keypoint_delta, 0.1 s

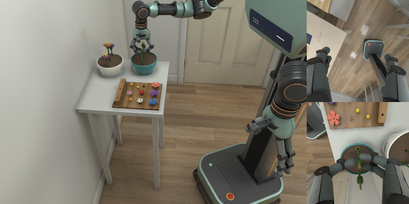R -79 773 1191, -3 100 0, -99 -3 12, 7, tips 0 -13 129, 12 11 131, -12 11 130. L 294 594 428, 0 100 0, -34 0 94, 126, tips 0 75 145, 12 -74 147, -12 -74 147. Base. Camera 931, -2 69 72, 100 2 0

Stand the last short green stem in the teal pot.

R500500500494500501507500499t500502500i500497498m500498499 L500500500501500500501500500 B500500500
